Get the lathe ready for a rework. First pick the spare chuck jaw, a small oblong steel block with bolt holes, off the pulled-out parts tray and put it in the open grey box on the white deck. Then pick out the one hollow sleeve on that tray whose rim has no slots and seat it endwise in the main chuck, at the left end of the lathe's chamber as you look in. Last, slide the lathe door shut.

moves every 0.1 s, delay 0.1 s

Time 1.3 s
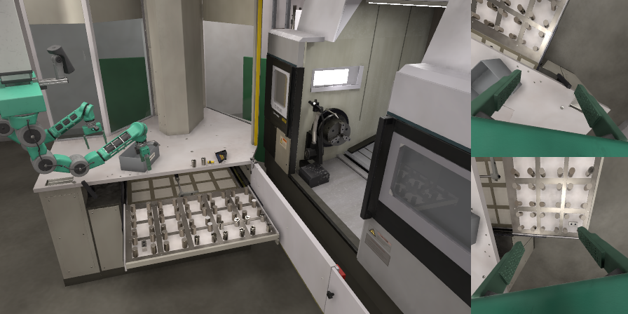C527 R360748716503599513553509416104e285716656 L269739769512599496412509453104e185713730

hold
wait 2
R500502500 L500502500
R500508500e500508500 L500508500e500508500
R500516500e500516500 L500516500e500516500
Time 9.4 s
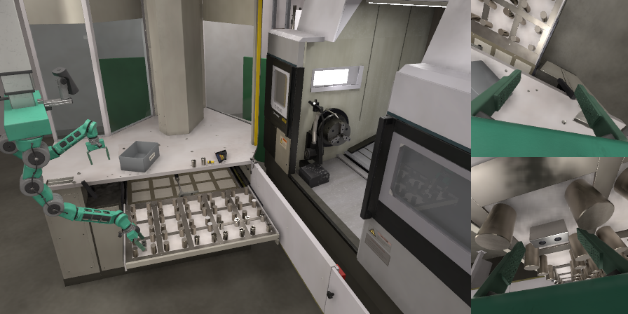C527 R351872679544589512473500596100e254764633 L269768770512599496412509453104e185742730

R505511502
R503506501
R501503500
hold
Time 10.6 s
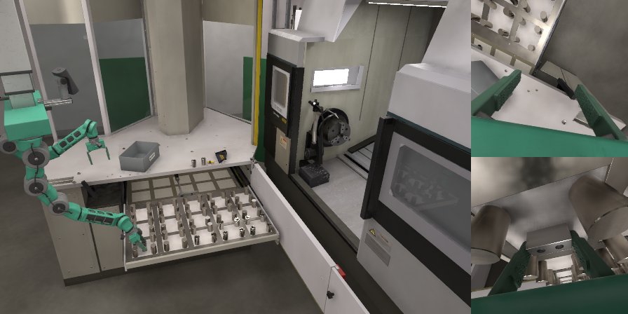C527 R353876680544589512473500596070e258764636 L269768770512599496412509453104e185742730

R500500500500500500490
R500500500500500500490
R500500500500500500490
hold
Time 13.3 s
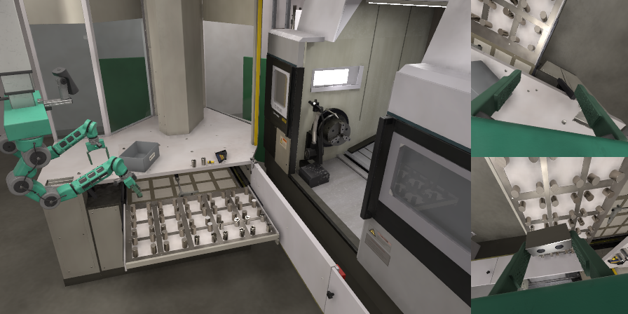C527 R351784699542589518461500592070e250751632 L268768769512599496412509453104e185742730

R500461511
R500472508
R500483505500499499500
hold
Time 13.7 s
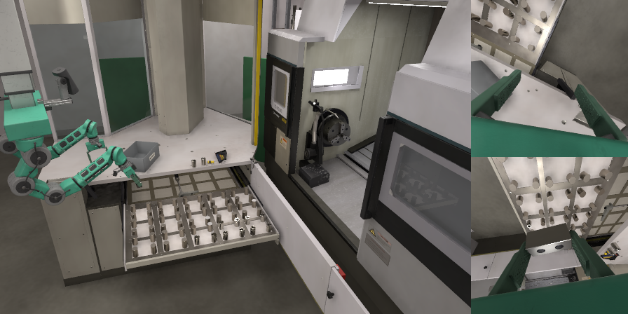C527 R351771703542589519459500591070e255748636 L269768770512599496412509453104e185742730

hold
hold
hold
B502501502
B507504510
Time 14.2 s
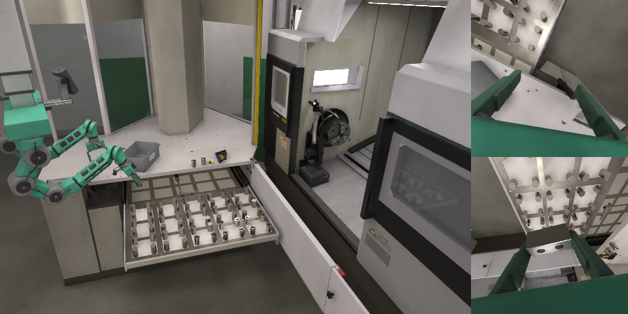C527 R351770703542589519458501591070e255748636 L268768770512599496412509453104e185742730

B515508522
R501498502 B523512534
B529515543
B536519553
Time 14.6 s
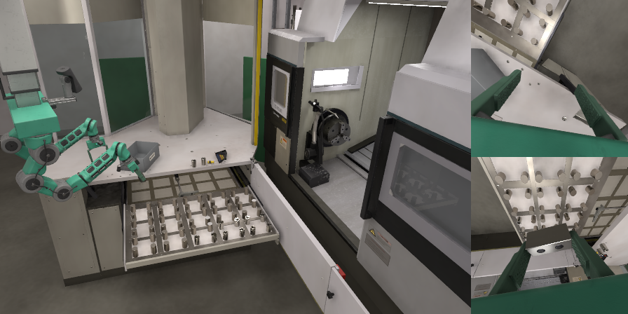C527 R353770720540589522451501587070e261748644 L266769780512599497416509446104e185742734

B541522561
R500498502501500500500 B546525569
B548527573
B550529577
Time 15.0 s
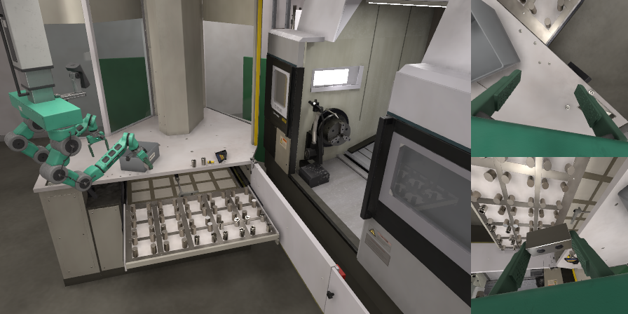C527 R354770763535589529435500576070e277748669 L257768805513599499428509431104e186742744

B552530578
Re500494499 B552530579
B551529577
B548527573
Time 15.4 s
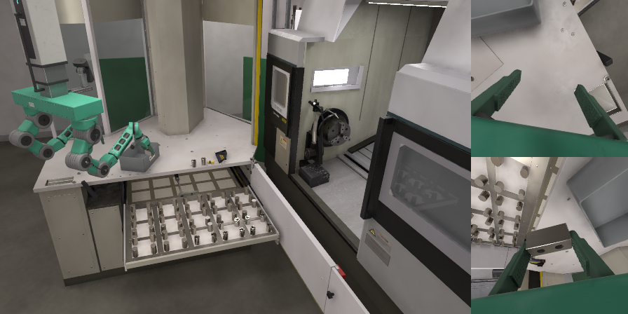C527 R343770815527589537419500559070e291747705 L239768834513599502446509416104e185742757

B545525569
B540522561
B535519553
B529515543
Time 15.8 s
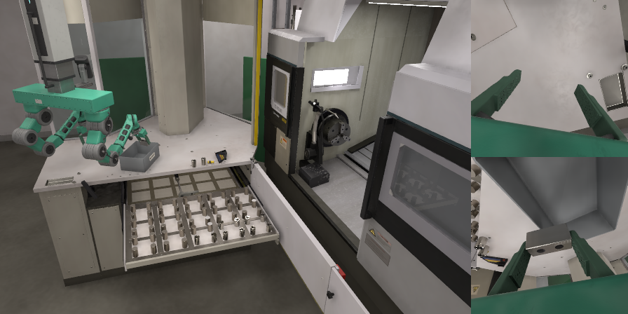C527 R325770856519589542409500542070e295747739 L218768853512599505463509407104e181742768

B523511533
B515508522
B507504511
hold
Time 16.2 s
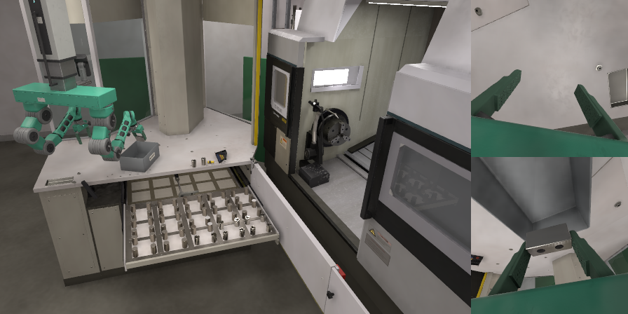C527 R314770873516589543406500534070e294747757 L208768861511599506472509404104e178742773

hold
hold
hold
R501509499
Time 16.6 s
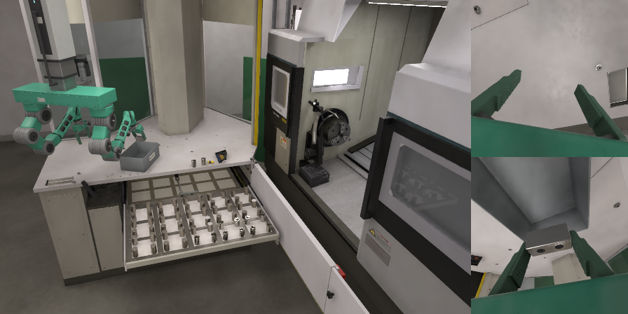C527 R314770873516589543406500533070e294747757 L208768861511599506472509404104e178742773

R502522498
R503536497
R503543498500501500500
R502549499
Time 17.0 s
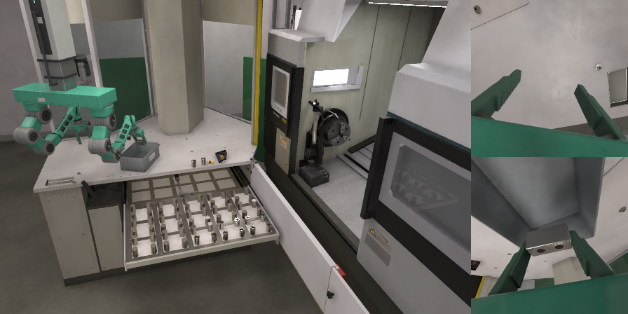C527 R314780872515589543406500534070e294749755 L208768861511599506472509404104e178742773

R501552499
R500550499
R500545499
R500536500
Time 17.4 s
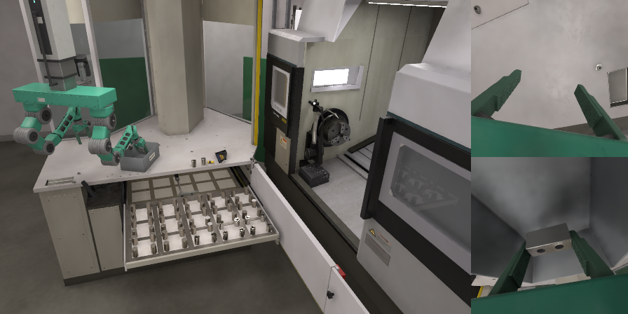C527 R315801872516589543406500534070e294752752 L208768861511599506472509404104e178742773

R499526500
R499516501
R500510500
R500506500
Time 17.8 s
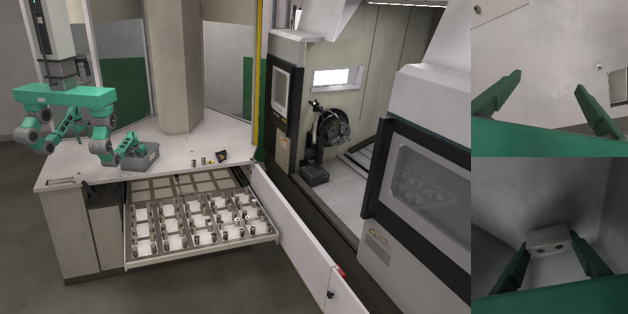C527 R315811872516589543406500534070e294754751 L208768861511599506472509404104e178742773

R501504500
R500502501
R500501500
hold
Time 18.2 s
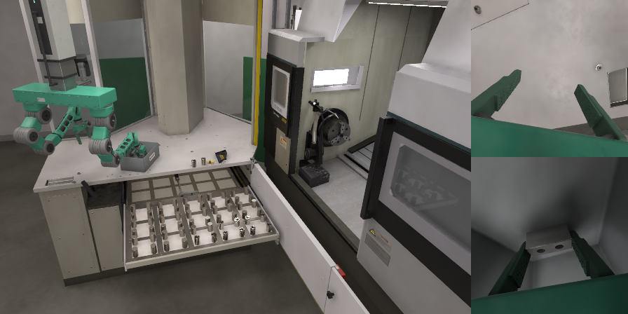C527 R315812872515589544406500534070e294755751 L208768861511599506472509404104e178742773

hold
R500499500500500500500
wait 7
R500500500500500500524
hold
hold
hold
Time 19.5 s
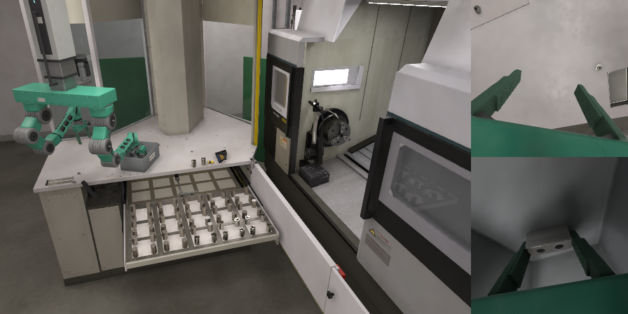C527 R315812872515589544406499534074e294755750 L208768861511599506472509404104e178742773

hold
hold
R500498500
R500488499
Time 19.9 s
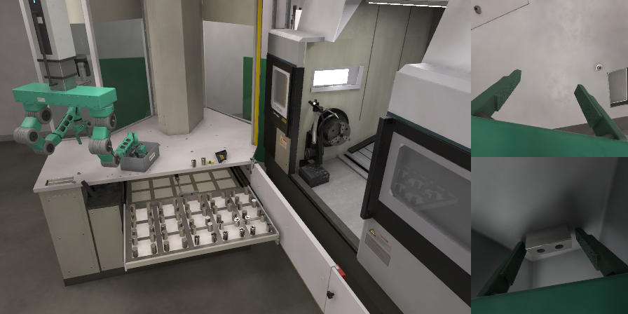C527 R315812872515589544406499534094e294755750 L208768861511599506472509404104e178742773

R500475499
R501460500
R500451500499500500500
R500444501
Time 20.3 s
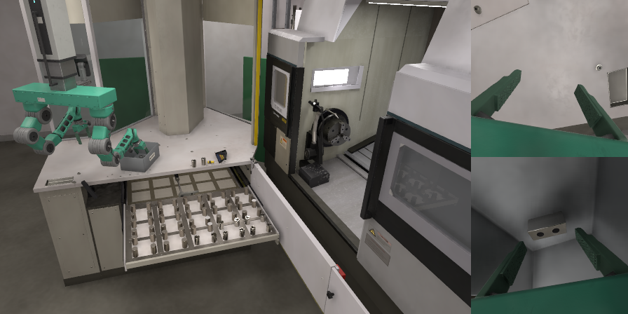C527 R315801872515589544406499534094e294753750 L208768861511599506472509404104e178742773

R500443500
R500446500
R500453500
R500463500
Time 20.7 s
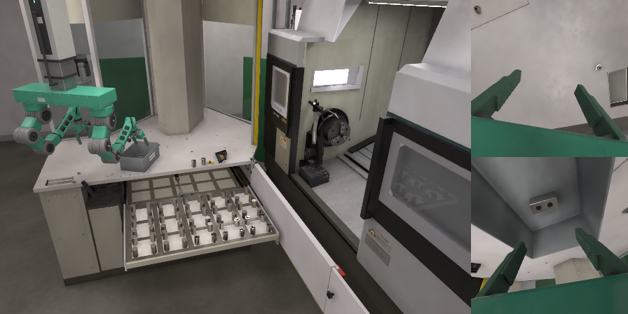C527 R315779872516589543406500534094e294749753 L208768861511599506472509404104e178742773

R500473500
R500486500
hold
hold
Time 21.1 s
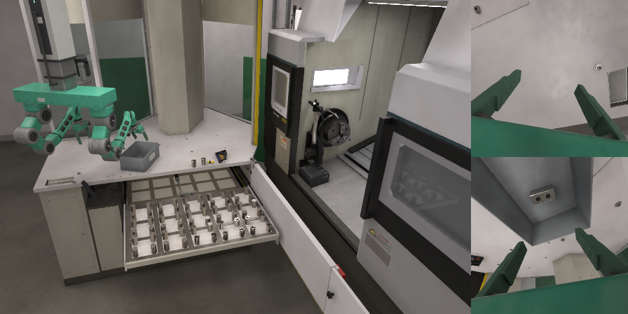C527 R315770872516589543406500534094e294747756 L208768861511599506472509404104e178742773

hold
B499497497
B497490490
B493479480
B489469470
